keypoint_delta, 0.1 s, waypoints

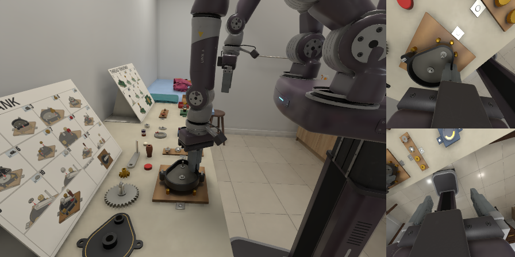R 144 136 781, 0 100 0, 24 0 97, 94. L 26 339 508, -1 100 0, 87 1 50, 4. Base. Camera 387, 3 38 92, 100 -7 0

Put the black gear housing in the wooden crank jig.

R501500500499500500499500500 L500506499495500498503500503 B500500500
